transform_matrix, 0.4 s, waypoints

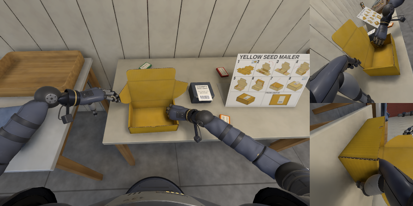R 520 -110 24, 68 -3 -73, 2 100 -2, 4, tips 17 42 123, 21 60 123, 3 61 124, -13 62 120, -27 62 109. L 463 219 166, 13 -20 -97, -54 81 -24, 96, tips 15 12 123, 21 -106 124, 4 -106 126, -13 -107 121, -28 -104 102. Base. Head 0 55. Camera 121 1 686, 58 0 -82, 0 -100 0
right matrix: -0.735 0.021 0.678 0.520 -0.001 0.999 -0.032 -0.110 -0.678 -0.025 -0.734 0.024; gripper: 0.004; thumb: 0.017 0.042 0.123; index: 0.021 0.060 0.123; middle: 0.003 0.061 0.124; ring: -0.013 0.062 0.120; little: -0.027 0.062 0.109
left matrix: -0.832 -0.540 0.129 0.463 -0.555 0.808 -0.197 0.219 0.002 -0.236 -0.972 0.166; gripper: 0.096; thumb: 0.015 0.012 0.123; index: 0.021 -0.106 0.124; middle: 0.004 -0.106 0.126; ring: -0.013 -0.107 0.121; little: -0.028 -0.104 0.102
base: 0.000 0.000 0.000
head: 0.002 0.958

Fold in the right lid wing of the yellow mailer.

right matrix: -0.726 0.021 0.688 0.519 -0.004 0.999 -0.036 -0.112 -0.688 -0.029 -0.725 0.015; gripper: 0.000; thumb: 0.021 0.078 0.100; index: 0.020 0.047 0.118; middle: 0.004 0.052 0.120; ring: -0.012 0.060 0.119
left matrix: -0.769 -0.636 0.067 0.422 -0.639 0.763 -0.092 0.164 0.007 -0.114 -0.993 0.158; gripper: 0.066; thumb: 0.015 -0.006 0.125; index: 0.021 -0.087 0.126; middle: 0.004 -0.087 0.126; ring: -0.012 -0.087 0.121; little: -0.028 -0.090 0.109
